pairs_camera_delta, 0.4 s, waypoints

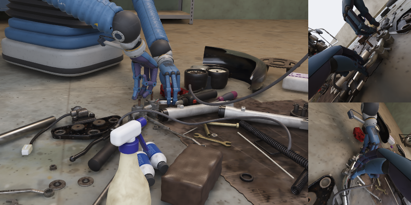R -49 -27 1011, -11 95 30, 65 -16 74, 23, tips 14 22 144, 24 61 142, 7 60 142, -9 31 71. L 55 -2 1126, 9 99 -7, -24 9 97, 19, tips 14 -25 145, 23 -58 142, 6 -58 143, -9 -35 58. Camera 442, 3 -93 -37

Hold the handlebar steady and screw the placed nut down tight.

R: position x=+2 y=-1 z=+0 rotation rx=+2.8 ry=-47.4 rz=-19.3 grip=-1 middle middle_x=+0 middle_y=+0 middle_z=+0 ring ring_x=+0 ring_y=+0 ring_z=+0 | L: position x=+0 y=+0 z=+0 rotation rx=+0.2 ry=+0.0 rz=+0.1 grip=-14 thumb thumb_x=+2 thumb_y=-27 thumb_z=-2 index index_x=-2 index_y=+13 index_z=-5 middle middle_x=+0 middle_y=+12 middle_z=-6 ring ring_x=+0 ring_y=-1 ring_z=+1
